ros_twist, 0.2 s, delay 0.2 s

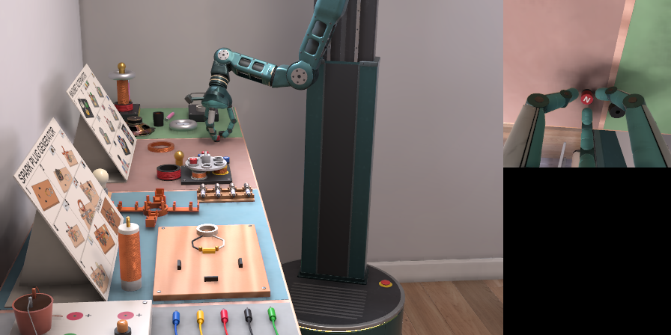R 121 -376 826, 0 0 -100, -99 10 0, 32, tips 0 -24 153, 21 12 153, -21 12 152. Base. Camera 2322 259 1470, -92 -22 -31, -23 97 1

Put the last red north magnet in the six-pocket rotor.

twist: {linear: {x: 0.000, y: 0.000, z: 0.000}, angular: {x: 0.00, y: 0.00, z: 0.00}}
gripper: {position: 0.028}
thumb: {thumb_x: 0.000, thumb_y: 0.020, thumb_z: -0.002}
index: {index_x: -0.013, index_y: -0.008, index_z: -0.002}
middle: {middle_x: 0.017, middle_y: -0.010, middle_z: -0.001}
cmd_vel: {linear: {x: 0.000, y: 0.000}, angular: {z: 0.00}}
